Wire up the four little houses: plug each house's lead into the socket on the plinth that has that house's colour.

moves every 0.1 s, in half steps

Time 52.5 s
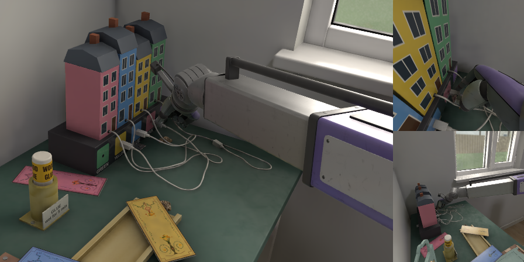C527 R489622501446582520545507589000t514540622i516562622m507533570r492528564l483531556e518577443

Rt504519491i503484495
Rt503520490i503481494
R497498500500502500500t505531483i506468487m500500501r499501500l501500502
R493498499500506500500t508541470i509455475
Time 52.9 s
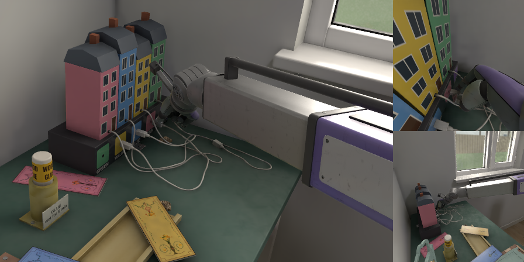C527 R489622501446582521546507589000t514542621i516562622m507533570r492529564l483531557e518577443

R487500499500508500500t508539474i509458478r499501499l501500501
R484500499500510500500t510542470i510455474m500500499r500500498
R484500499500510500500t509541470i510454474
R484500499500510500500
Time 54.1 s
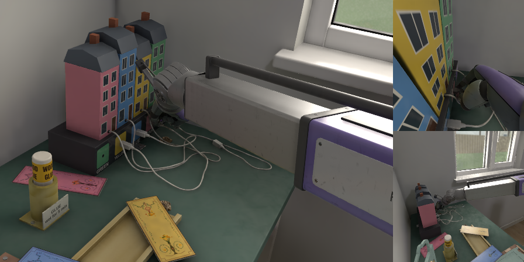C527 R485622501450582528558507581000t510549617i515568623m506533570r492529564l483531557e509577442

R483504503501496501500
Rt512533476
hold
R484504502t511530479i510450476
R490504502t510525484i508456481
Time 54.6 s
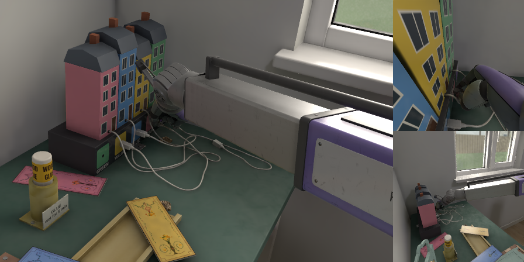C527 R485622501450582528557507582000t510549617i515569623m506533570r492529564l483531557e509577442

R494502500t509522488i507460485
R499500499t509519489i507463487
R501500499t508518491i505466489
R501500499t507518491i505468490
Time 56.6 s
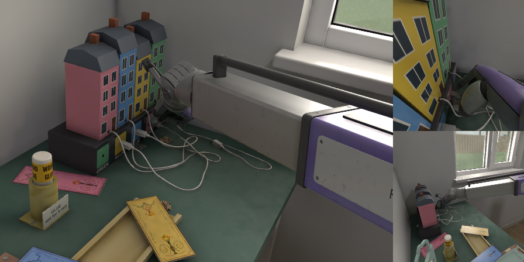C527 R488621502449582527556507582011t515527622i516569623m506535584r492530574l482531568e513576442

R542464485500504500500t500495500i498503500m500501503r500501503l500501502
R565466479500510500500t500499500m500501502r499501503l500501502
R584482476500520500500t500501500i500499500m500500501l500501502
R596500476500528500500
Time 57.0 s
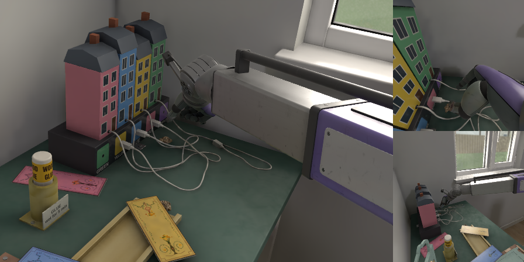C527 R502616498452582532564507577014t515524622i515570623m506536587r491531577l481532570e521571438

R601512475500530500500
R604516475500532500500
R600516477500530500500
R590514479501528499500
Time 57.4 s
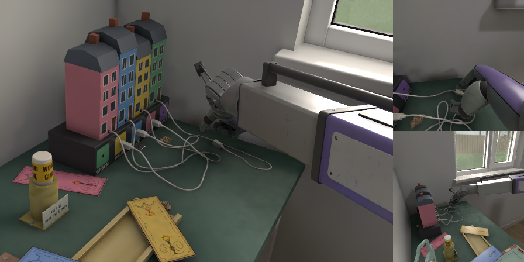C527 R522619494459581541578508562013t515525622i515570623m506536587r491531578l481532570e532573431

R569510483500522497500
R546506489499516499500
R524502495
hold
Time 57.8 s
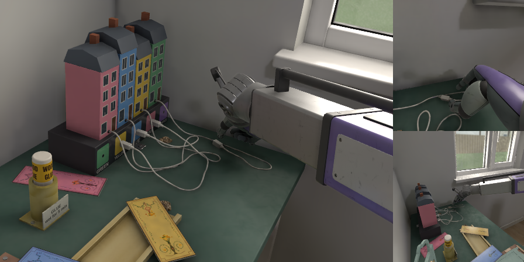C527 R531620492464582545584507554013t515525622i515570623m506536587r491531578l481532570e538574429

R501500499
hold
hold
R493510510500496500500t500503500i501494499
R485522522501490499500t500505500i501493499
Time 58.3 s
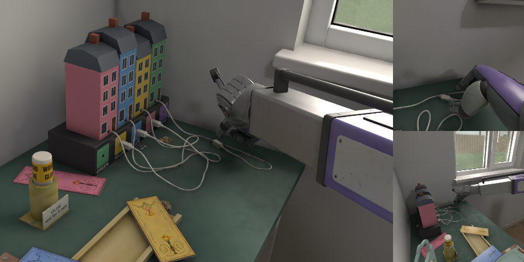C527 R530622493463582544583507556011t515526622i516567623m506536587r491531578l481532570e538575430

R481534529503486500500i500494499
R484538526501484501500t500504500i499500500
R489536520500486500500t499503500
R495530511500490500500
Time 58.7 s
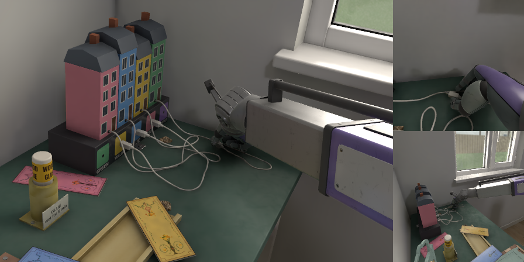C527 R527629498459582541577506564005t515531622i515565623m506536587r491531578l481532570e538582435

R496516504501494501500i500499500
Rt500501500
hold
Rt501504499i500498500
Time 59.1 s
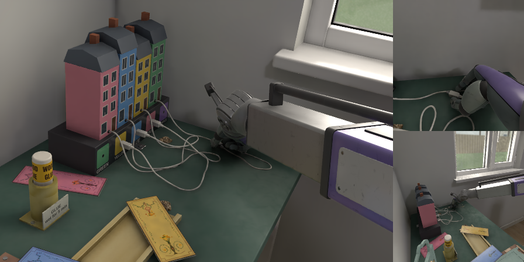C527 R527630498458581541576506565004t515532622i515565623m506536587r491531578l481532570e538584435

Rt502516495i502486497m500499497r500499497l501500498
Rt503525489i504476492m500498496r501499496l502499496
Rt503524490i505475492m500498496
Rt501517493i503481494m500498496r500499496l502500496
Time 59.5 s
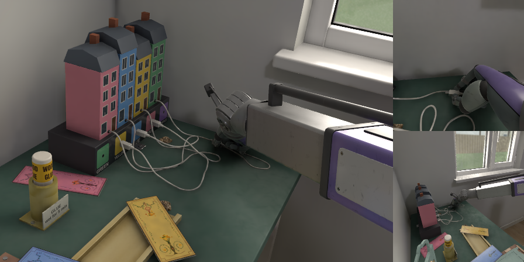C527 R526631498458581541576506565000t516540620i526559622m506535583r492530574l482531567e538584435

Rt501514495i499484495m500498496r500499496l502500496
R501490499499498499500t502514494i491486495m500498496r500499496
R503474497499496499500t503516493i499481493m501499496r500499496l501500496
R499452496500492500500i502481494m501499496r500499496l501499496
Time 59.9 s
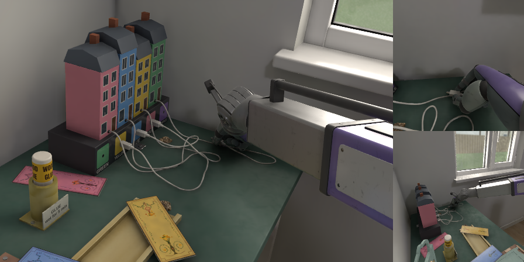C527 R526627498458582539574506567000t514539621i517560622m507534580r492529570l483531562e538582435

R491432489500488500500t502511496i501488497m501499496r500499496
R475436468500484500500t502506498i500493498m500499496r500499496l500500496
R451460442500482500500m500499496r500499496
R432484421501482501500m500499496r500500496
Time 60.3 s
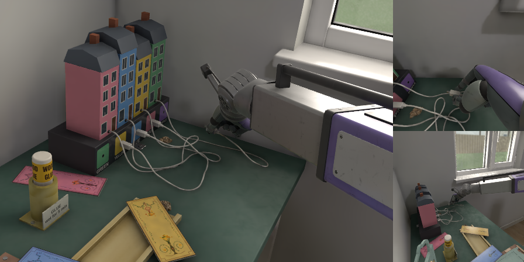C527 R519617490454582534567506574000t514538621i516561622m507533575r492528566l483531557e538573429

R423496412501480501500m500499496
R422502411499480501500t501509497i501490498m500500496
R422504411499478501500t501511496i502488497r500501498
R423504412500478500500t501509497i502490498m500501497
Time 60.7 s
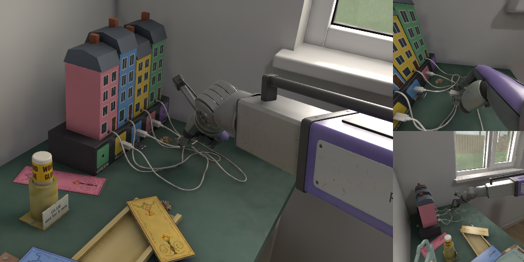C527 R503618472449581528555506583000t514539621i516561622m507532571r492528564l483531557e530572414

R425502411500480500500t502511496i502488497
R423504415499480501500t502513494i502486496m500500499
R421506424499480501500t502516493i502485496
R421510446500484500500t503518492i503483495
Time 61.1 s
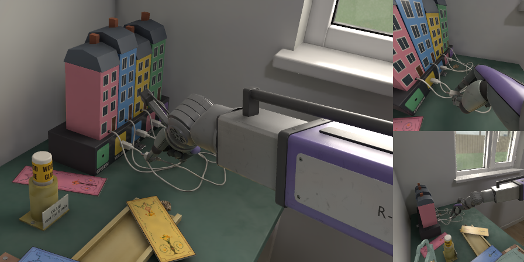C527 R487619455446582521544506590000t513538621i517560622m507533570r492529564l483531557e521573400

R422514472500490500500t502516493i502485495
R431516494t503514494i501488496
R446514507t502508497i499495499
R468510511t503508497
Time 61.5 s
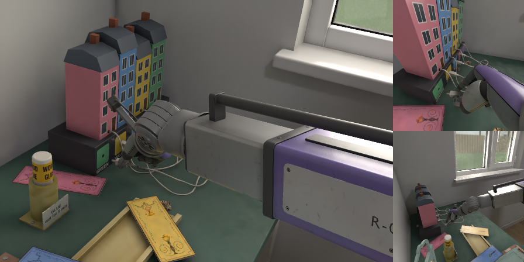C527 R474622454446582519541506591000t513538621i516560622m507533570r492529564l483531557e510576399

R486504506
hold
hold
hold
hold
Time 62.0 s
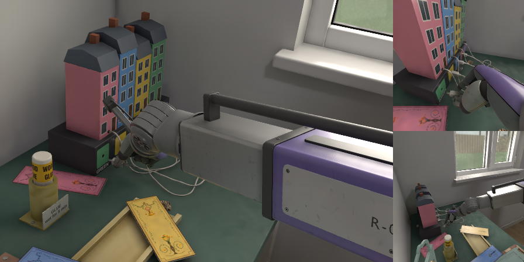C527 R473623455445582519541506591000t513538621i516560622m507533570r492529564l483531557e508577400

hold
R503498500
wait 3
R494496503500510500500
R489494506500518500500
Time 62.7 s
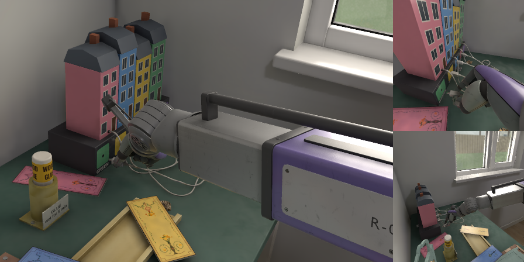C527 R472622455446582521545506589000t513538621i516560622m507533570r492529564l483531557e507577400

R485494507501518501500
R485496507501512501500
R485498505
R485498505500502500500
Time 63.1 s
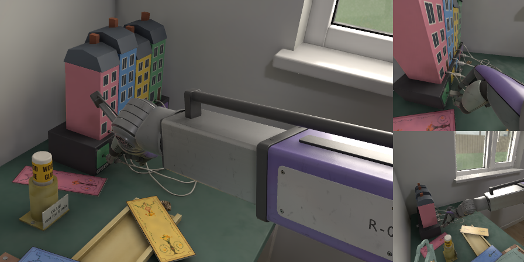C527 R469622457448581526551506586000t513538621i516560622m507533570r492529564l483531557e502576401

R492498503
hold
Rt502511496i501492498
Rt503513495i502490497
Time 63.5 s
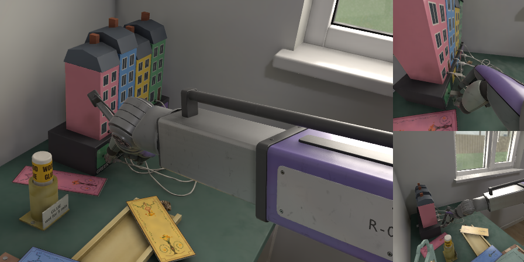C527 R468622457448581526552506585000t512539621i516561622m507533570r492529564l483531557e500576401

Rt503515494i502487496
Rt503507497i501493498
hold
R497500500t503511496i502488497m500500501l501500501
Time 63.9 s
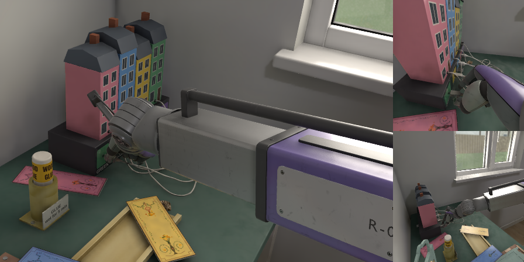C527 R468622457448581526552506585000t513539620i516561622m507533570r492529564l483531557e500576401

R494500500499504501500t504518492i503480494
R489500500499506501500t505521490i504477492
R486500500500506500500t506524487i505472489r499500499
R484502499t507528484i506468486
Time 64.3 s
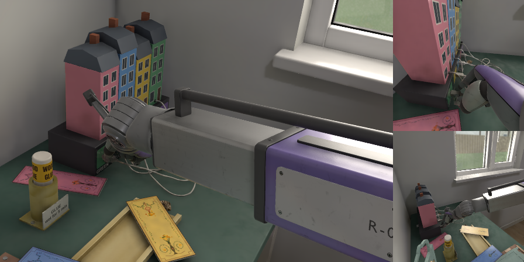C527 R467622457449581527555506583000t512541620i516561622m507533570r492529564l483531557e498577401

R484502499500504500500t508532481i507464483
R484502499500504500500t509534478i508460479m500500499
R480504498501504501500t510537474i509456474
R477504500t511536475
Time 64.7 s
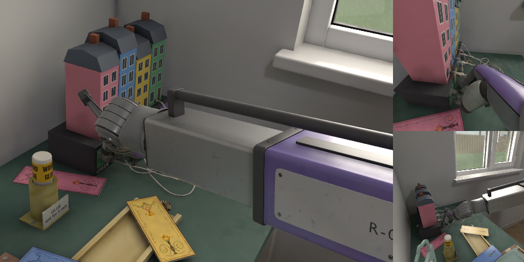C527 R466622457450581530558506581000t510544618i516563622m507533570r492529564l483531557e495577401

R476504502i510454473
R476506502t512533477i510454474
R479506502499498501500
hold
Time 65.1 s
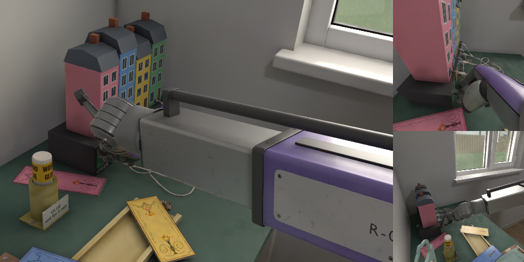C527 R464622457450581530559506581000t508547617i515565623m507533570r492529564l483531557e493577401

hold
R490504502
R496502501t512525485i509457480
R499500501t511521488i507462484
